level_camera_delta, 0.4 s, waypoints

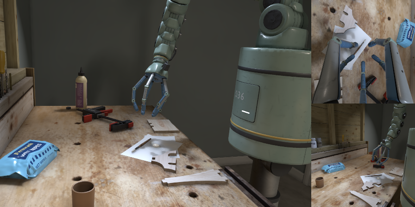R -19 250 957, -20 87 -46, -82 11 56, 60, tips 0 -36 192, 34 -11 192, 21 29 192, -21 29 191, -34 -11 192. Camera 387, 1 22 97, 100 -6 0

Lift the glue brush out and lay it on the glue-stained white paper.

done
